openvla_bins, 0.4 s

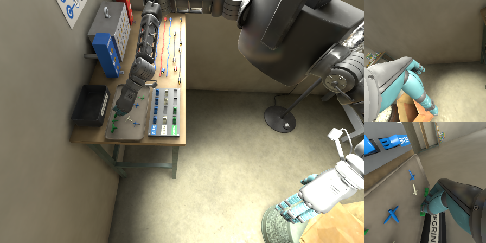R -282 -41 783, -66 38 65, -6 83 -55, 0, tips 15 42 125, 17 54 126, 6 44 64, -10 42 57. L 311 207 493, -5 50 87, 78 -52 34, 96, tips 15 12 123, 21 -106 124, 4 -106 125, -13 -107 122. Camera 700, 5 -50 -87

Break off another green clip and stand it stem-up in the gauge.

124 127 125 128 177 100 1 128 128 128 128 128 128 128 128 128 128 128 128 128 128 128 128 128 128 255 128 128 128 128 128 128 128 128 128 128 128 128
